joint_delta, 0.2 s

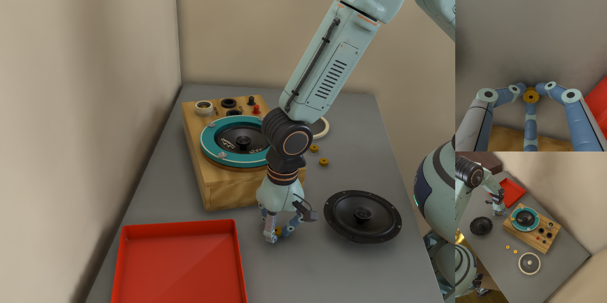R joints -31 41 108 -5 27 17, 403 253 14, 0 0 -100, 94 33 0, 19, tips 0 -17 146, 14 8 146, -16 9 146. Torso joints 318. Base. Camera 318 918 688, 23 -78 -58, -96 -28 1

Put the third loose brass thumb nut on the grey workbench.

R500501500499499500485t500508497i491495496m509494495 B500500500
